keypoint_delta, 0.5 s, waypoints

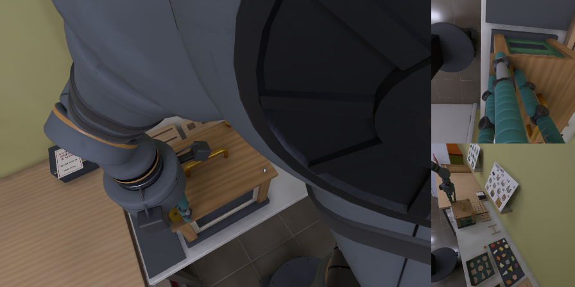R -121 456 142, 0 100 0, -97 0 24, 34. Base. Camera 670, -7 82 56, 100 9 0

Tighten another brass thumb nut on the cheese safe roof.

R500500500494500542509500457 B500500500
